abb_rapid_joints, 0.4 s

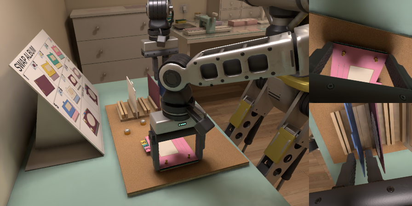R joints 108 19 -119 98 -75 65 -20, 432 -61 113, 0 0 -100, 100 1 0, 19. L joints 80 46 -98 84 -95 74 -49, 494 258 33, 0 -1 -100, 100 2 0, 94. Torso joints 386. Base. Camera 651 676 404, -23 -86 -45, -96 28 -5
T_ROB_R: MoveAbsJ [107.5,19.4,-119.4,97.7,-75.5,65.2,-19.6], vmax, fine, tool0;
T_ROB_R: g_MoveTo 18.5;
T_ROB_L: MoveAbsJ [80.1,45.9,-97.7,84.4,-95.2,74.4,-49.5], vmax, fine, tool0;
T_ROB_L: g_MoveTo 93.8;
Set_torso [386.4];
Set_base [0.0,0.0,0.0];

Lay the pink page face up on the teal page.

T_ROB_R: MoveAbsJ [107.4,19.4,-119.5,97.7,-75.6,65.1,-19.5], vmax, fine, tool0;
T_ROB_L: MoveAbsJ [80.0,46.0,-97.6,84.3,-95.1,74.1,-49.4], vmax, fine, tool0;
T_ROB_L: g_MoveTo 88.7;
Set_base [-0.1,0.0,0.0];
